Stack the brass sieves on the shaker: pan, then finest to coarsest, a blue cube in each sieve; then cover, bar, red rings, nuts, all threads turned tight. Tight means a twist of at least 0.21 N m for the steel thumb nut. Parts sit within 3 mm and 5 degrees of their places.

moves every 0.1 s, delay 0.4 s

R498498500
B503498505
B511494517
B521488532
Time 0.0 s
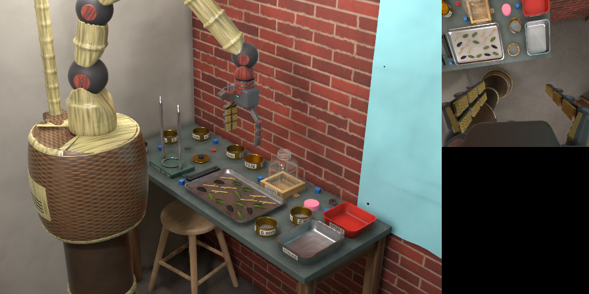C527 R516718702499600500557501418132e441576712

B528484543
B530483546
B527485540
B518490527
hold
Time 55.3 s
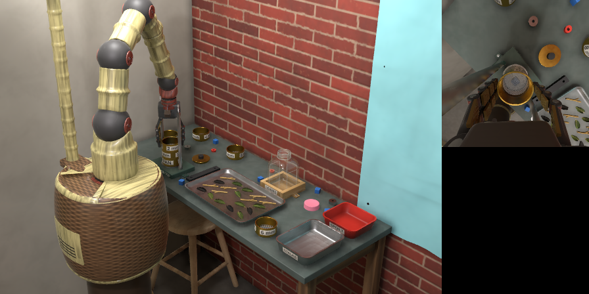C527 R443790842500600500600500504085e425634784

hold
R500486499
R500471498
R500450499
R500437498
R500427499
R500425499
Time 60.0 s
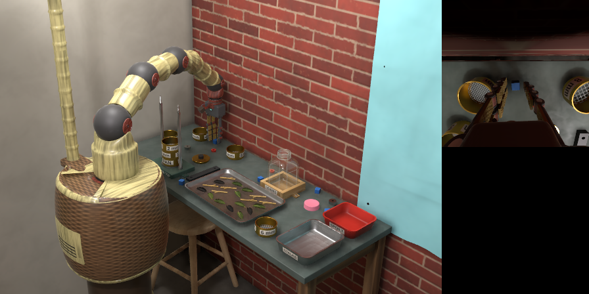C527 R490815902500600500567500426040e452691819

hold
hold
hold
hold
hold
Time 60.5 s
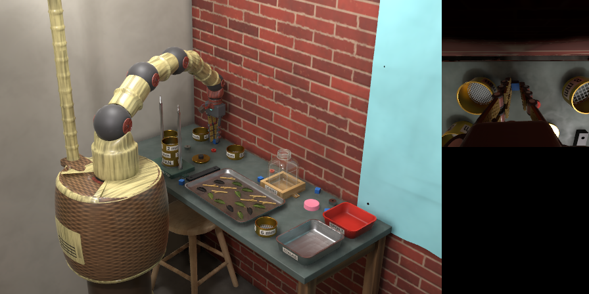C527 R490815902500600500567500426019e452691819

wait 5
R499497498
hold
hold
hold
R500486498
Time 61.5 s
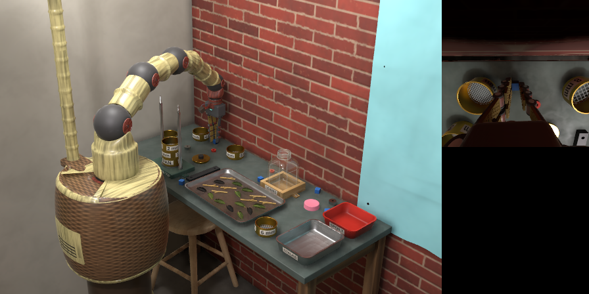C527 R490815902500600500567500426018e452691819

R500473498
R497459495
R491454488
R484450478
R477448470
R472447462
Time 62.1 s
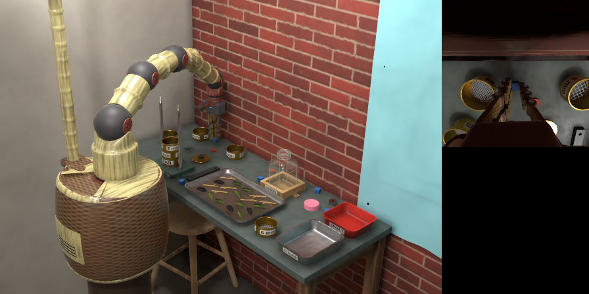C527 R490810902500600500567500426018e451687818

R469447458499501501500
R467448456
R467448457499501501500
R467448457
R467448457499501501500
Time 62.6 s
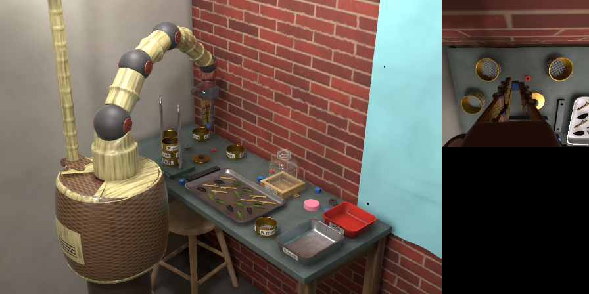C527 R480784889501600501567500426018e442654804

R467448457
R467447457498501501500
R467448457
R467449457499501500500
R467457456499501500500
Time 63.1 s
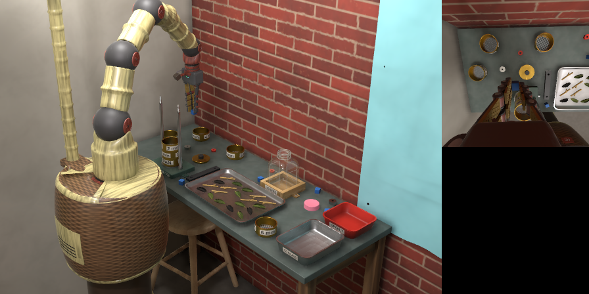C527 R463758868500600502566501425018e429629782

R468469458499501501500
R479501471
R490531486
R498552497
R500554501
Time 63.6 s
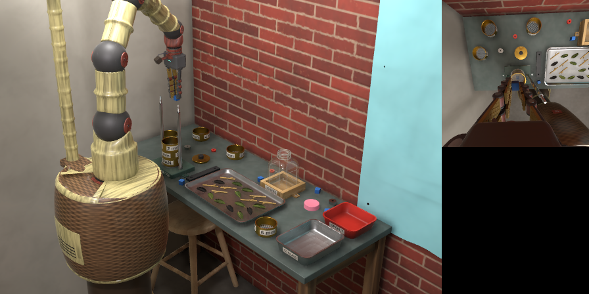C527 R447735847501600501565500424018e417613756

R500552498
R499551496
R499550497
R500550498
R500541499
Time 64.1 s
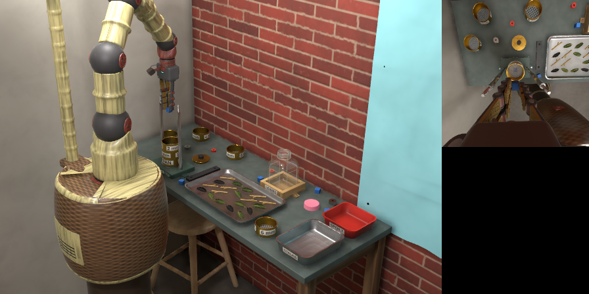C527 R443754842499600499564500423018e419619765

R500530499
R500514499
hold
hold
hold
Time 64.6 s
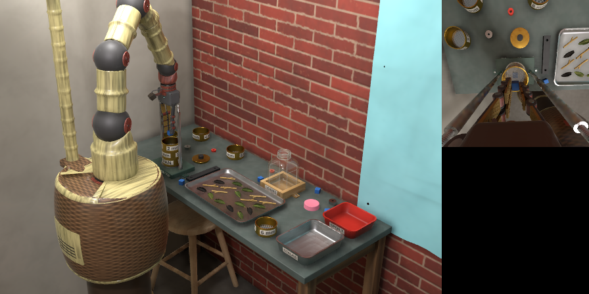C527 R443778842500600500564500423018e423628777

hold
hold
hold
R500499499
hold
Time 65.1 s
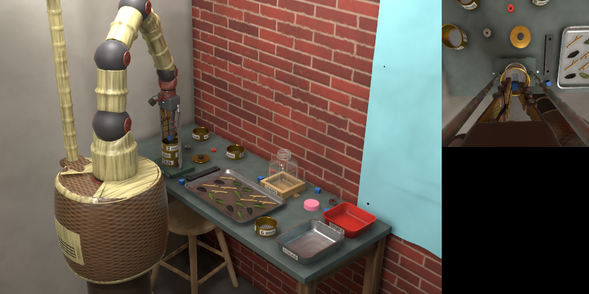C527 R443780842500600500564500423018e423629778

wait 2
R500504499
R500511499
R500516498
R500515498
R500512498
R500510499
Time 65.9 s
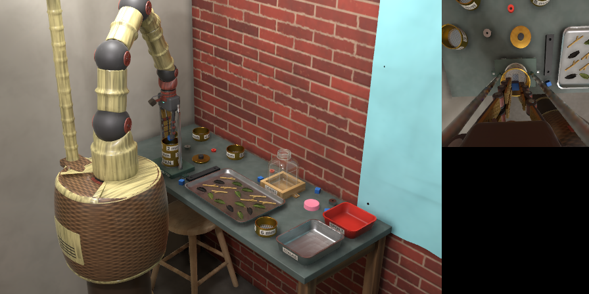C527 R443782842500600500564500423018e424630780

R500506499
hold
hold
hold
hold
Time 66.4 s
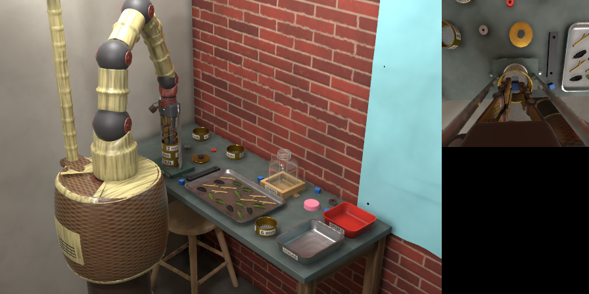C527 R443789842500600500564500423018e425634783

R500498498500500500510
R500498498500500500509
hold
R500498499
hold
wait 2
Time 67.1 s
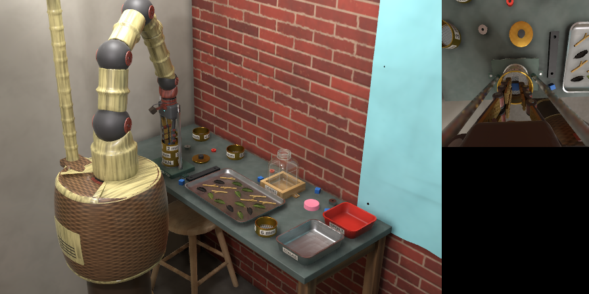C527 R443789842500600500564500423019e425634783

hold
R500486499
R500471499
R500450499
R500437497
R500427498
R500425499
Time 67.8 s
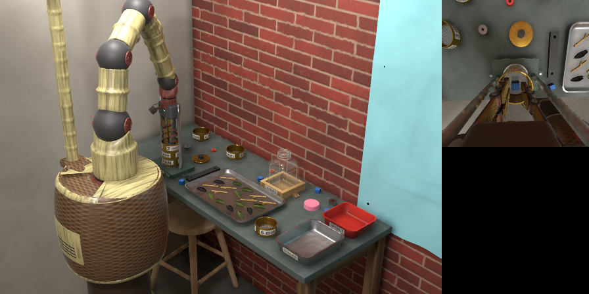C527 R443787842500600500564500423027e424631780

R500425499
R501427502499500500540
R508436513499496500540
R516453526499491500540
R523488541499486500540
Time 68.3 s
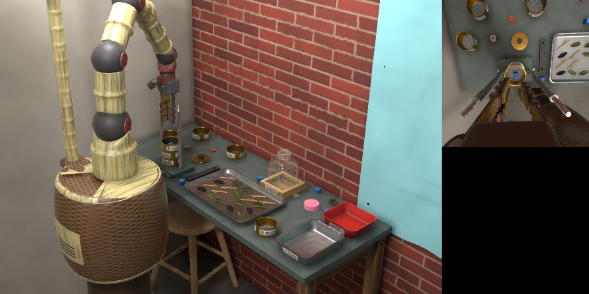C527 R443754842500600501564501424027e418617761

R524521551499482500540
R516545553499481500540
R506552551500480500540
R494554546501480500540
R487554544502480499540
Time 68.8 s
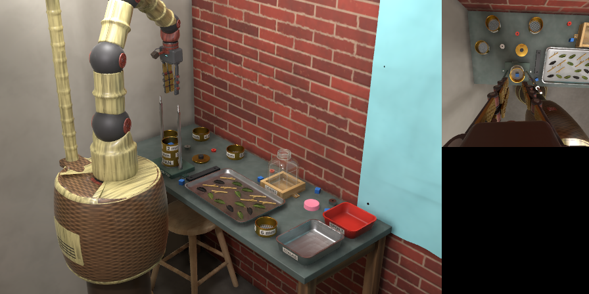C527 R449734854500600500574500433040e421618768

R483556543502481499500
R481557542502481500500
R480558542501481500500
R479558541501481500500
R479556539502482500500
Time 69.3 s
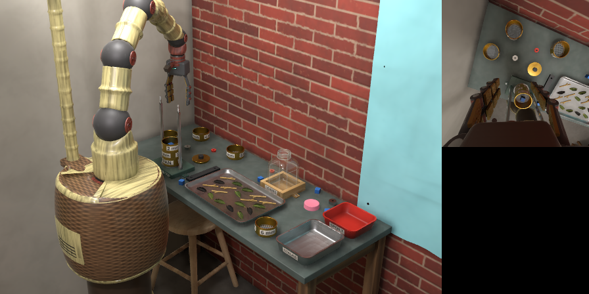C527 R449760879500600499592500461084e425637795

R480552535502483500500
R484539527502487500500
R489527518502491500500
R495512509502495500500
R498504502
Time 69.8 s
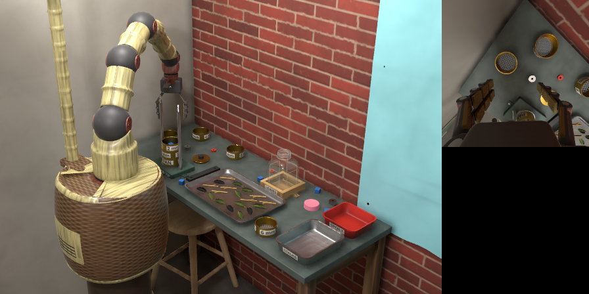C527 R439789900500600499600500492102e423662815

hold
hold
hold
hold
R500506500
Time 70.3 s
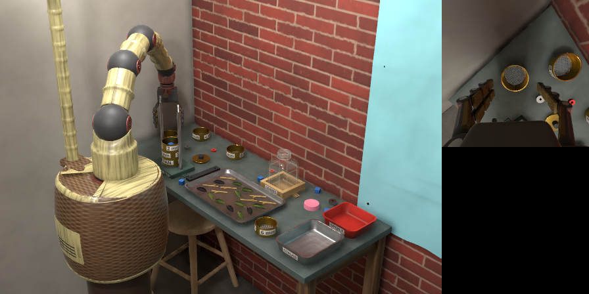C527 R435799907500600500600500504102e422670819

R499513502
R499519502
R499517503
R500516501
R500514499
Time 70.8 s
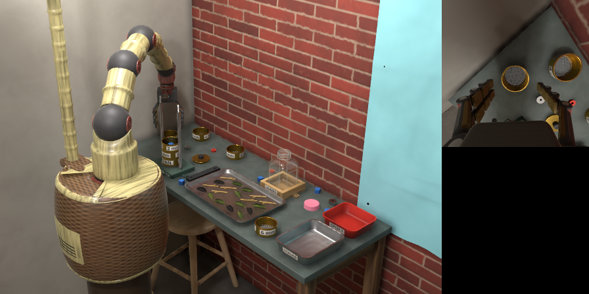C527 R435801907500600500600500503102e422672821

R500513498
R500510498
R500506499
hold
hold
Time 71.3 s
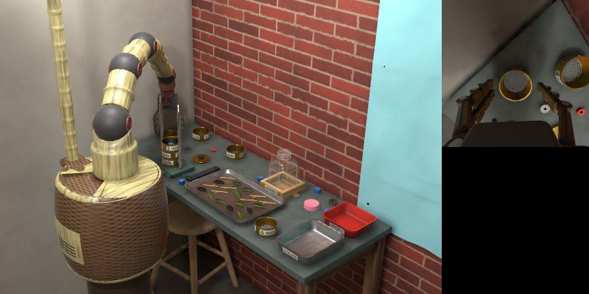C527 R435810908500600500600500503102e422679823

R500497498500500500466
hold
hold
hold
hold
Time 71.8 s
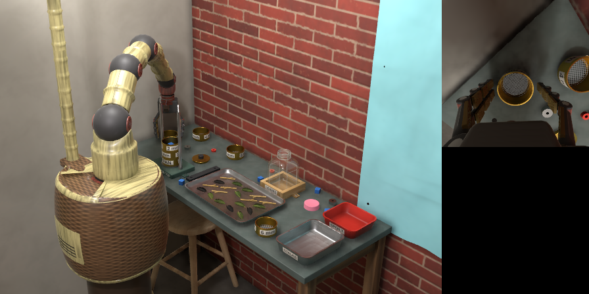C527 R435813908500600500600500503102e422680824

hold
hold
hold
hold
hold
hold
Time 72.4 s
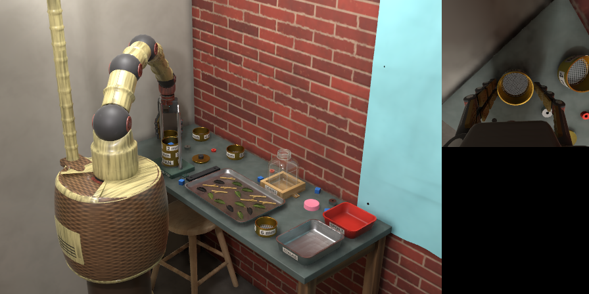C527 R435813908500600500600500503081e422680824

hold
hold
hold
R499486499
R500473498
